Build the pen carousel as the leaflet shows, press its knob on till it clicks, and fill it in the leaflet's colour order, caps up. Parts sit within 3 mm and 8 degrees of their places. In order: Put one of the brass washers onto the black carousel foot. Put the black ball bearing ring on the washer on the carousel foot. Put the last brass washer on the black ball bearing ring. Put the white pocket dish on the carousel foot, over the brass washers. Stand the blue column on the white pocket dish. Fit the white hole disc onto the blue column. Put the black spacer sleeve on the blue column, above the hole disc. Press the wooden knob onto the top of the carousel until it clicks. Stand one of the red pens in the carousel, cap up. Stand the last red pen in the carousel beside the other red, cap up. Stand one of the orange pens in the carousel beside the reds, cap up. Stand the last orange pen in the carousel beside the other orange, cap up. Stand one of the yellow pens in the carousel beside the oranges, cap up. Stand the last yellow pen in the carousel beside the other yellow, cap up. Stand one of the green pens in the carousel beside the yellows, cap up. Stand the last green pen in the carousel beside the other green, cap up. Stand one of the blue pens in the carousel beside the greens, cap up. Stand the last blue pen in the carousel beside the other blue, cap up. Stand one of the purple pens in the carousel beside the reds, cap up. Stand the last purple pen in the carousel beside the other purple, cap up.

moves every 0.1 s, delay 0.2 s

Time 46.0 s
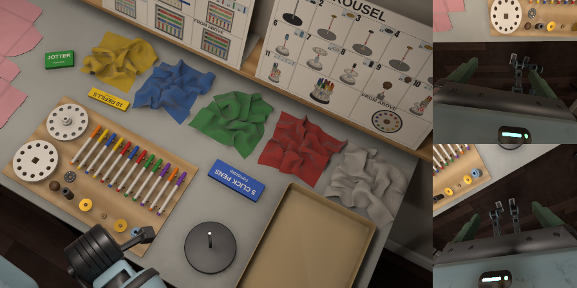C565 R452735285500600501574500433110e495693223 L363728345501600500573500432110e286676334

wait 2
L499500501
L498500502500499499500
L497500504500499498500
L496500506501498497500e492505497
L495500507501498496500e490506496
L495500507501498495500e488510497
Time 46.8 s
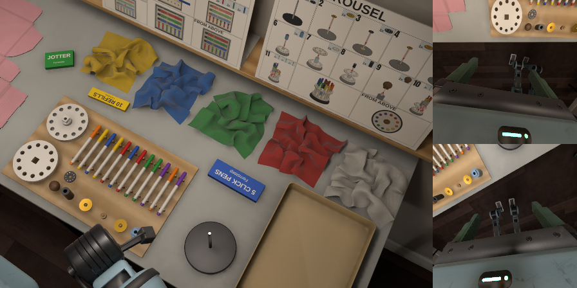C565 R452735285500600501574500433110e495693223 L362728346502600500574499432110e285677334

L494501508500497495500e487512497
L494502509500497494500e487515497
L494502510501498493500e486519498
L495503510501498493500e486520499
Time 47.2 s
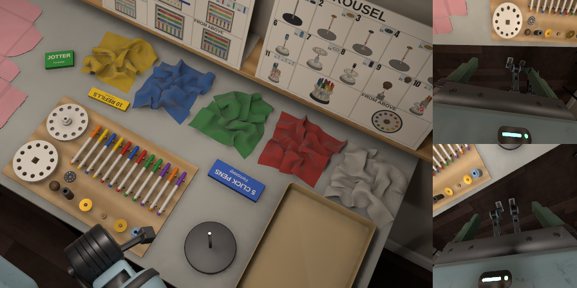C565 R452735285500600501574500433110e495693223 L360728349509600501576494435110e280681333

L496504509500498493500e487521499
L498505509500499492500e489523500
L501506509501500491500e490526501
L504507509501500491500e493526503
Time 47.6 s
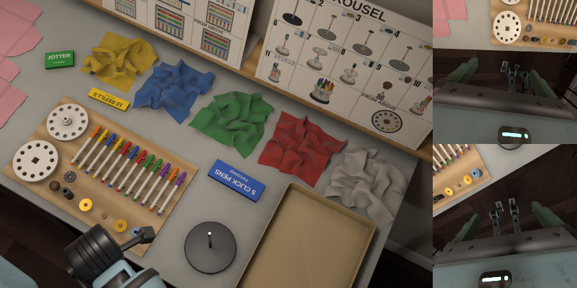C565 R452735285500600501574500433110e495693223 L357730353520598502577486438110e273690332

L507508507500501492500e496528506
L510507506500502492500e500528508
L514507505501503491500e503529509
L518506504502505491500e505529511
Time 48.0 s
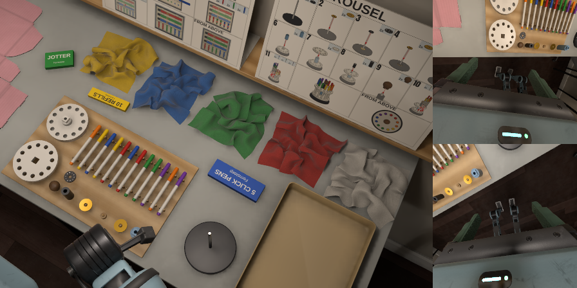C565 R452735285500600501574500433110e495692223 L359732357533595503574476437110e270702333

L521505502502506492500e510527513
L525503500502507492500e513525514
Re499499500 L528502499503507493500e517521515
L530500497504508493500e520517516
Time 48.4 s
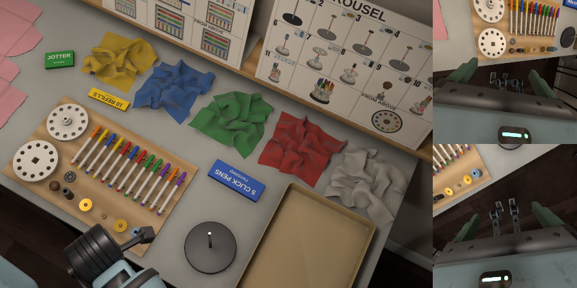C565 R452735285500600501574500433110e495692223 L366735359545589502566468432110e273714338

L534497494505510493500e524515518
L534495492505510494500e525509517
L533495491506510495500e526505516
L533494490506510496500e528502516
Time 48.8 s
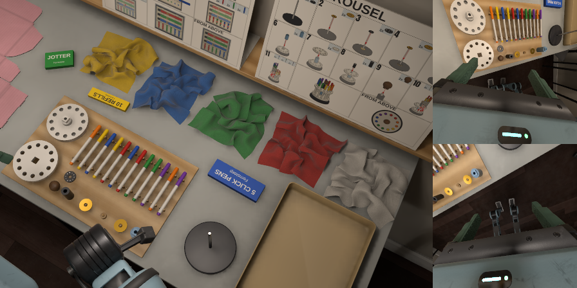C565 R452735285500600500574500433110e495692223 L379735358554584500554466423110e281723345

L532492489507510497500e527499515
L530491487508510497500e527495513
L528491486508509498500e526493512
L527491487508508498500e525489510
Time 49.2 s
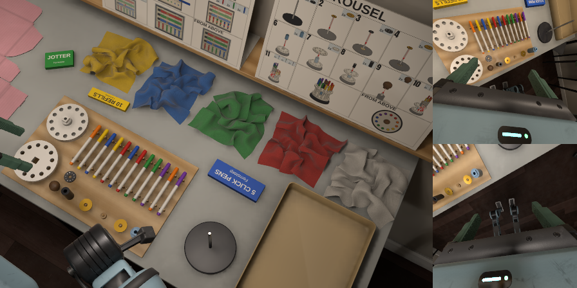C565 R452735285500600501574500433110e495692223 L393733354558581499539471413110e293724352

L524491487508508498500e523489508
L521491487508508499500e521489507
L519492489508507500500e519487506
L517493490508506500500e517488505
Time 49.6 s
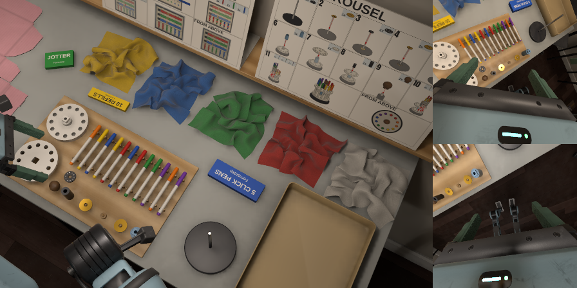C565 R452735285500600501574500433110e495692223 L405729348561580502527482405110e304720357

L514494490507505499500e513489503
L512494492506504500500e513488502
L510494493505504500500e509489502
L507498495504503500500e506492501
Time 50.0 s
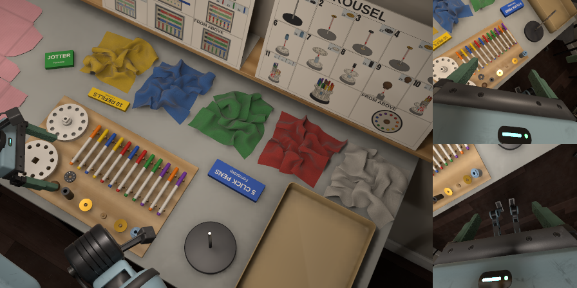C565 R452735285500600500574500433110e495693223 L412726343561579505518493402110e312715359

L505499496503502500500
L503497498502501500500
L501500499
hold
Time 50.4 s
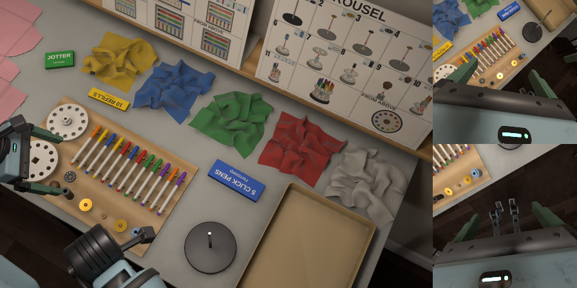C565 R452735285500600501574500433110e495692223 L416724341561579508513499401110e316711359

hold
hold
B500498501
B501493502
B502487503
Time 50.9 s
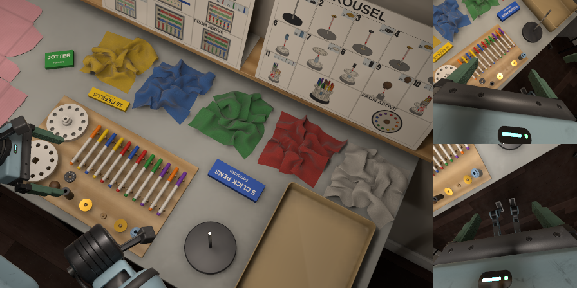C565 R452735285500600500574500433110e495692223 L416724340561579508513500401110e316711359

B503481505
B504475507
B505471509
B506468509
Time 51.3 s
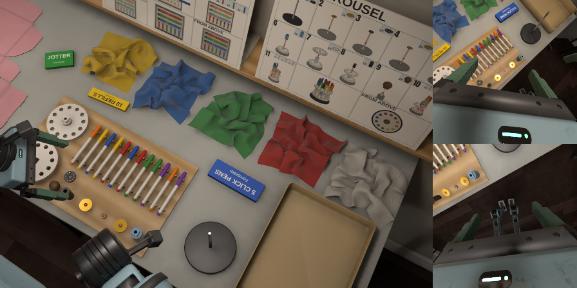C565 R456735283500600500575500434110e499692221 L420724338561579508514500401110e319711356

B506466510
B506465510
B506466510
B505469509
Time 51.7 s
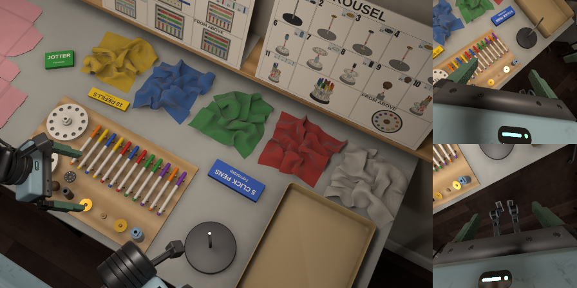C565 R467735278500600500577500436110e511692218 L429724331561579510517500401110e327711347

B504472508
B504476507
B504481506
B502487504
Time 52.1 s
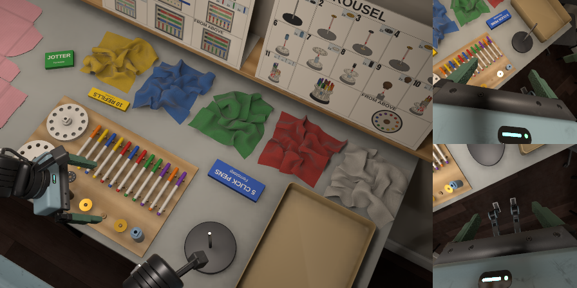C565 R476735273500600501578500438110e523692214 L437724325560579512520500402110e335711339

B501493502
hold
hold
hold
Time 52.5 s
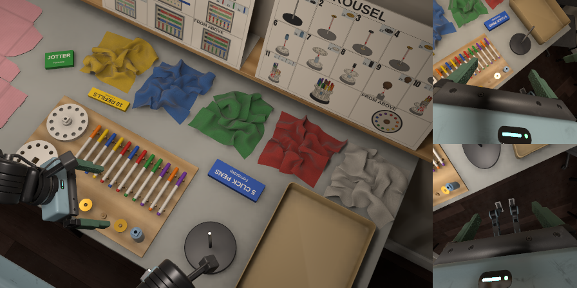C565 R480735271500600501579500439110e528692213 L441724323560579513521500402110e339711335

hold
hold
R506501504501500502460 L501519500500501500460
R514503509502500504460 L501539501500503500460
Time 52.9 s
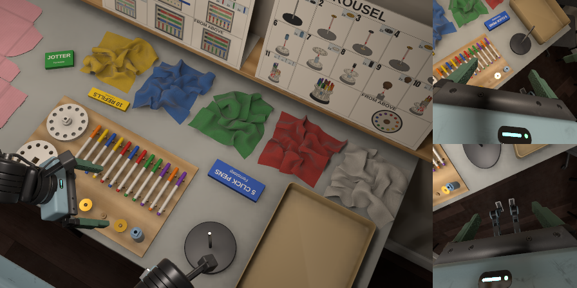C565 R480735271500600501579500439110e528692213 L440724324560579513521500402110e339711335

R526506517503501508460 L502550502500504500460
R535508523505501511500 L503551502500503499460
R542509526506501513500 L504553502500503500472e490520498
R544509527506502513460 L503553502500504500500
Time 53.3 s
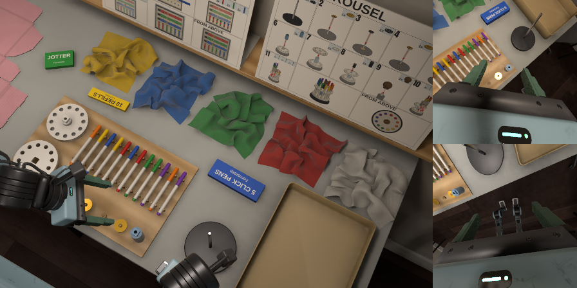C565 R488737277491600504578509438103e531696211 L441741324560579510517500401067e336717335

R544510528506502513460e505517497 L502552502500504500500
R544510529506502512460 L501551501500503500500
R544510529506503512460 L496545496500503500500
R542512527506503513460 L492535492
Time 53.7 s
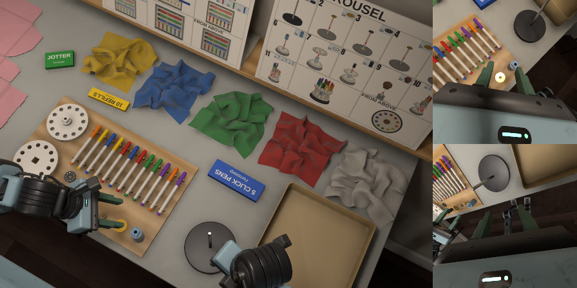C565 R507741288472595512573530438047e534706207 L442764325561579507511500401047e334726333

R532517521506502511500 L494518494500501499500
R521522514505502508500
R510515507503502505500 L499500499
R503505503
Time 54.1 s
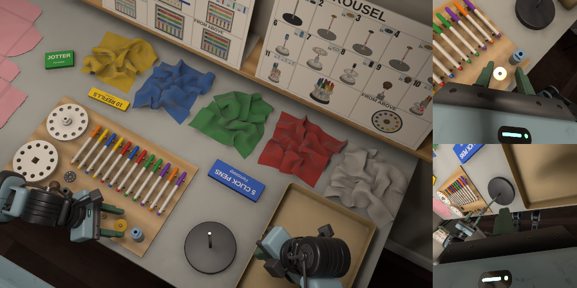C565 R523748298456587521564547439000e533713212 L440776323562579506509500400047e331732332

R500500501
hold
hold
L499506503
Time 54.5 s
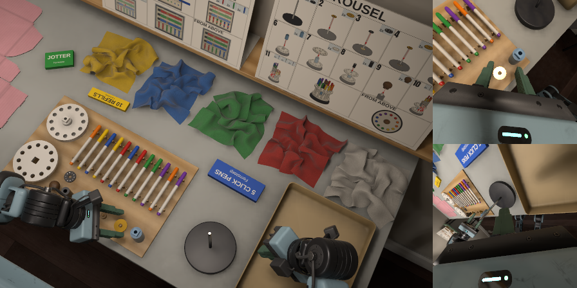C565 R525750299454586523561550439000e533717213 L440776323561579506509500400047e330732331

L497511506
L497516504
L499517501
L501514500
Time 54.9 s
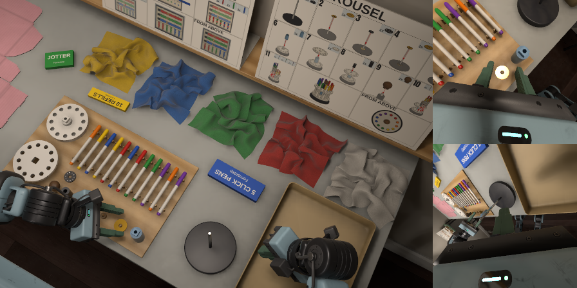C565 R525750299454586523562550439000e533717213 L439779325561579506509500400047e330733331

L501509500
hold
hold
hold
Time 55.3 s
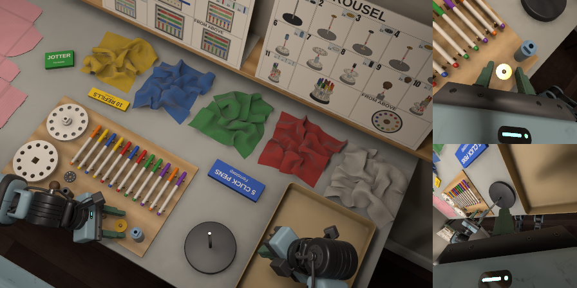C565 R525750299454586523562550439000e533717213 L439785325561579506509500400047e329736330

L500500500500500500481
hold
hold
hold
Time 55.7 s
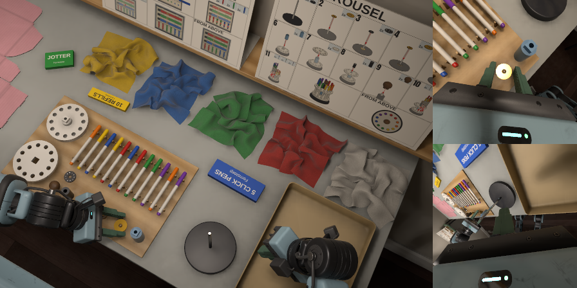C565 R525750299454586523562550439000e533717213 L439785325561579506509500400034e329736330

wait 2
L500495500500500500490
L500487500
L503477500
L508468498e509486506
L514461496
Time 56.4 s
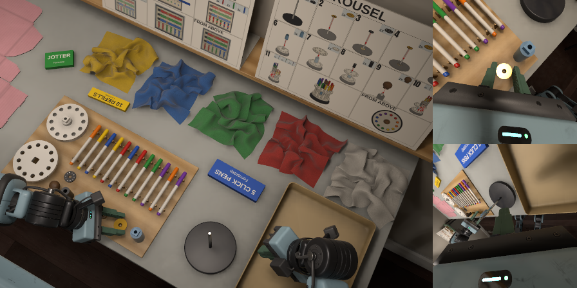C565 R525750299454586523562550439000e533717213 L439782325561579506509500400033e329735331

L519457495
L524459494
L529462493
R500500500 L534468492
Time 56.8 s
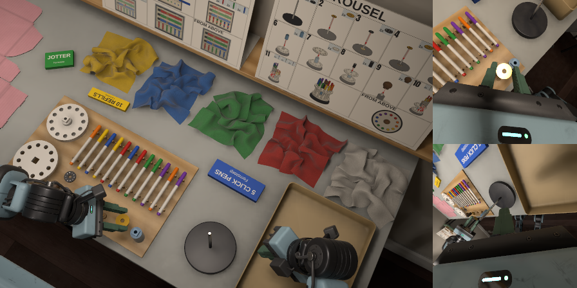C565 R525750299454586523562550439000e533717213 L445766323562579506509500400033e336729334

L538475491500499500500
L543481489e550488503
L546485488e551488500
L548486488
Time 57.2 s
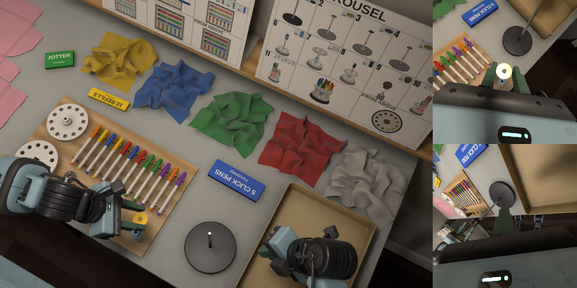C565 R525750299454586523562550439000e533717213 L459752320561579505509500400033e353725337

L548488488
L548492487
L546497487
L537501490
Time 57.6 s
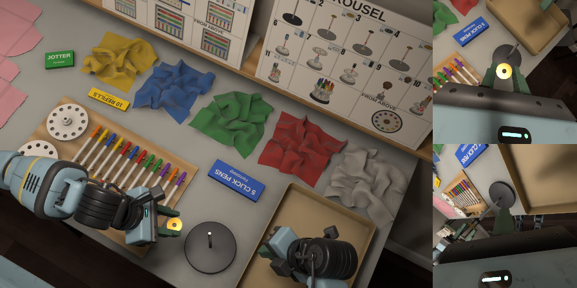C565 R525750299454586523562550439000e533717213 L480746315561579505510500400033e376720336

L527503493e523497491
L514503497
hold
hold
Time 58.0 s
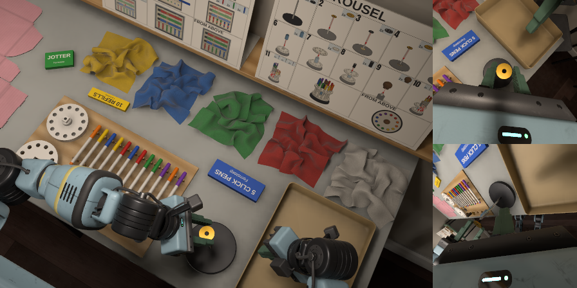C565 R525750299454586523562550439000e533716213 L496746310561579506510500400033e392719331

hold
hold
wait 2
L499503503
L498505505
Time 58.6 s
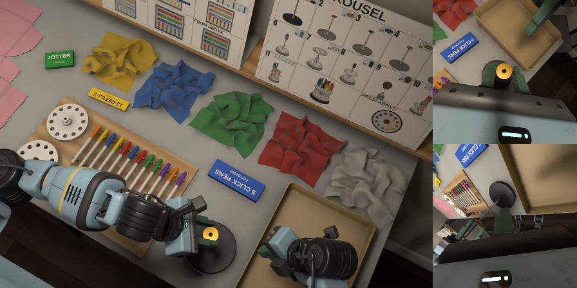C565 R525750299454586523562550439000e533716213 L497746310562579506510500400033e393719331

L498504504
L500502501
L500503500
L500505500
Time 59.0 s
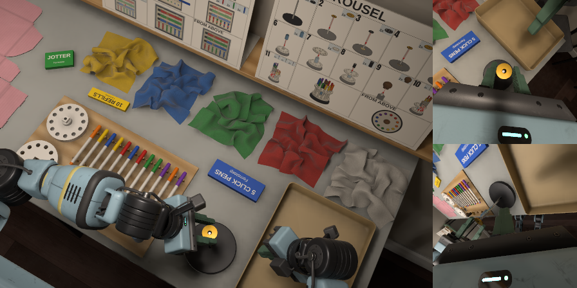C565 R525750299454586523562550439000e533716213 L497747311561579506510500400033e392720331

L500506500
L500505500
L500503500
hold
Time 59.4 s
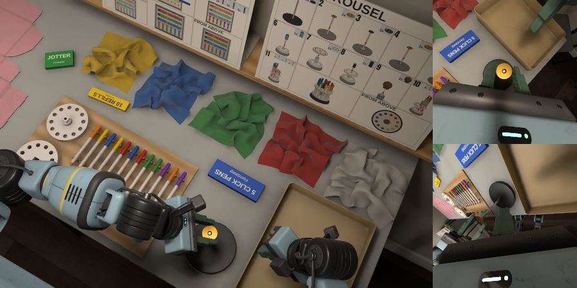C565 R525750299454586523562550439000e533716213 L497749311561579506510500400033e391721331

hold
L500505500
L500512500
L500523500
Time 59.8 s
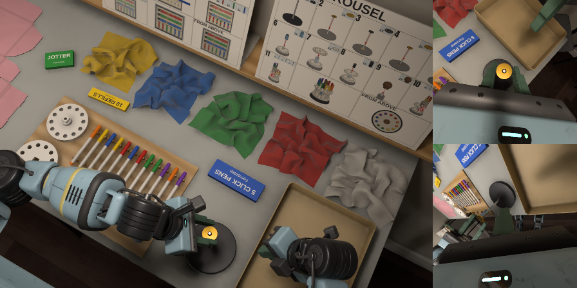C565 R525750299454586523562550439000e533716213 L497750311562579506510500400033e391721331

L500531500
L500535500
L500537500e498517499
L500538499
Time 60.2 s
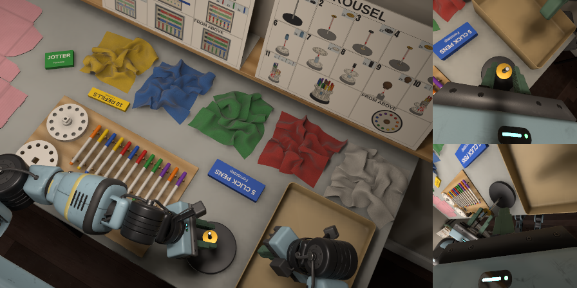C565 R525750299454586523562550439000e533716213 L497761312561579506510500400033e391727331

L500537499
L501531499
L501524499
L500516499
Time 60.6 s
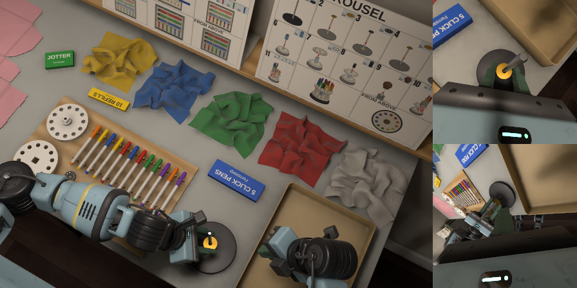C565 R525750299454586523562550439000e533717213 L497777312561579506510500400033e390735330

L500511499
hold
hold
L501500499
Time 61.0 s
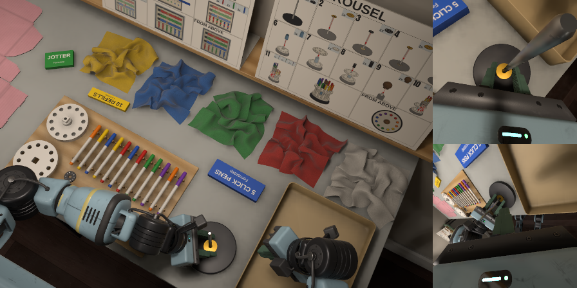C565 R525750299454586523562550439000e533717213 L497784312561579506510500400033e389740329

hold
hold
L501500499500500500510
L500500499500500500509
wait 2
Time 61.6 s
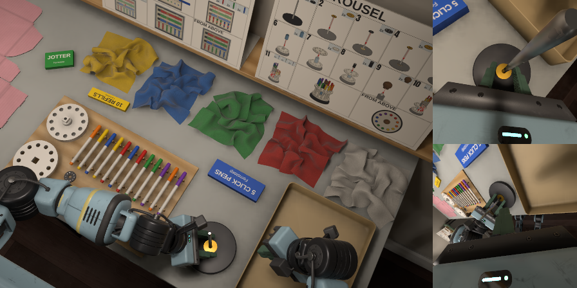C565 R525750299454586523562550439000e533717213 L497784311561579507510501400042e390740329

hold
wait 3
L497494500
L492487500
L486478501500501500500e488486508
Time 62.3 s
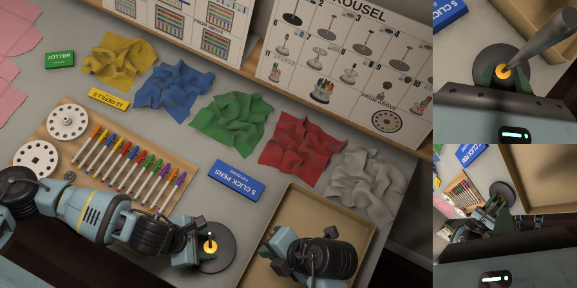C565 R525750299454586523562550439000e533717213 L497784311561579506510500400042e390740329

L480473501500504500503e482482510
L473474506500510500500
L467479512500517501500
L463484517500523501500
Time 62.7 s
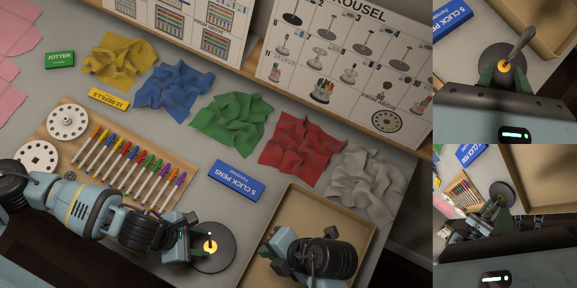C565 R525750299454586523561550439000e533717213 L491775312562579505507501400045e384735332

L460487519499527500500
L459490521499528500500
L458493522500529500500
L458498521500529500500
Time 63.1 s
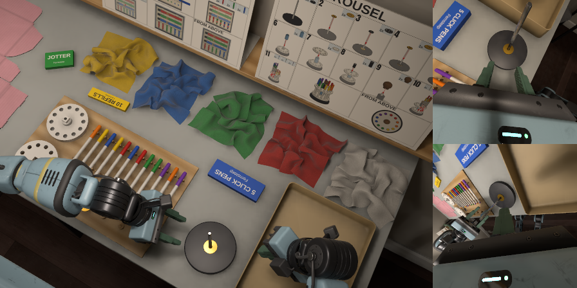C565 R525750299454586523561550439000e533717213 L475767318560579486476500403045e367730337

L459502521499529501500
L458506521499529501500
L458509522500529500500e491502499
L457511522500528500500e495500500
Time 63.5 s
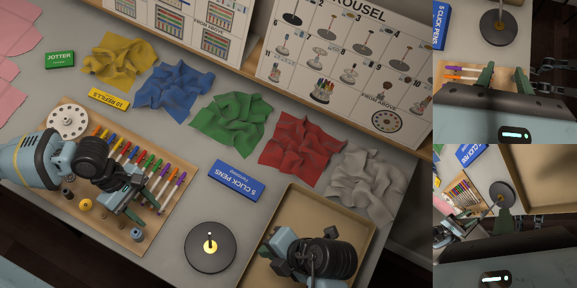C565 R525750299454586523562550439000e533717213 L457765327549579462438500421045e355732337

L458512522500528501500
L457512522499529501500
L458512522499529501500
L458513522500528501500
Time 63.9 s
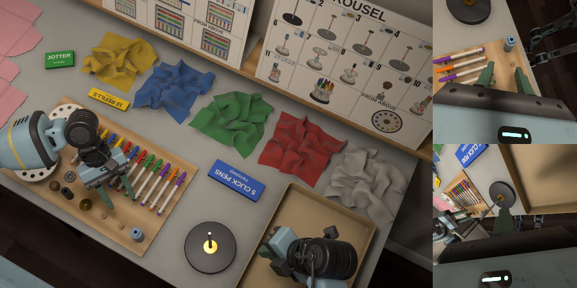C565 R525750299454586523562550439000e533717213 L438769336529579446411501454045e352732336

L457513522500528501500e506497501
L457512522500528501500e506493502
L458511522500528500500e504487502
L461511520500527501500e504484502
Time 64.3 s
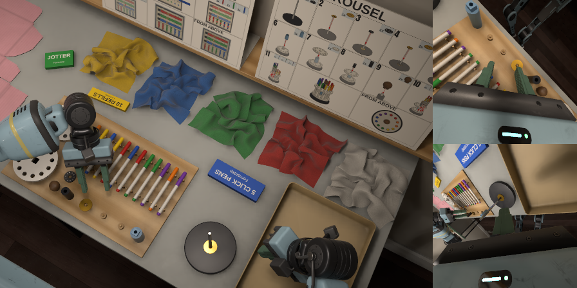C565 R525750299454586523562550439000e533717213 L420775345504578438400500494045e354733336

L465510518501523501500e503485503
L475507514501517501500e501490501
L485504509500510500500e502494501
L493502504500505500500
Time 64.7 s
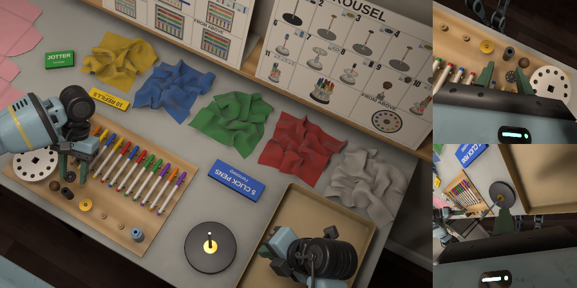C565 R525750299454586523561550439000e533717213 L403779354480579441405500532045e355727337

hold
hold
hold
hold
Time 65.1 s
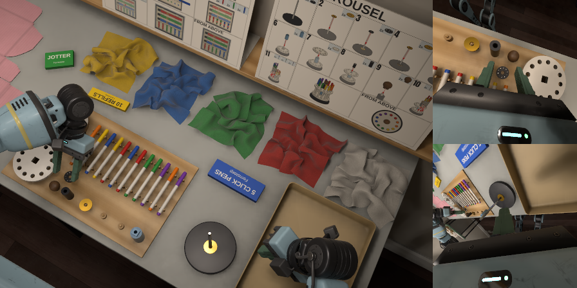C565 R525750299454586523562550439000e533717213 L399780356475579444409500541045e355725337

L500507500
L501514500
L501515500
L500511500
L500506500
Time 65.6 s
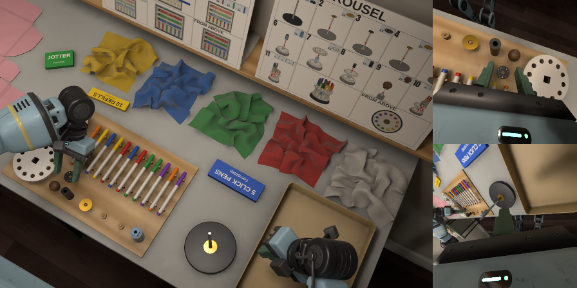C565 R525750299454586523562550439000e533717213 L399783356475579444409500541045e356727337

hold
L500501500
L500501500500500500479
hold
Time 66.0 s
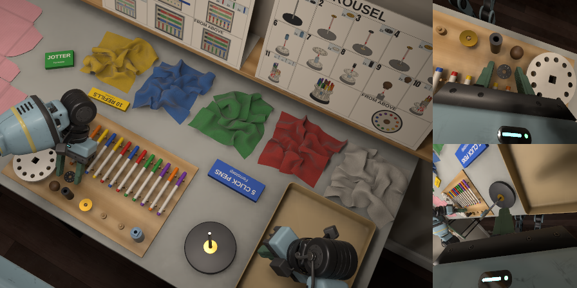C565 R525750299454586523562550439000e533717213 L399786356475579444409500541045e357728337

hold
hold
hold
hold
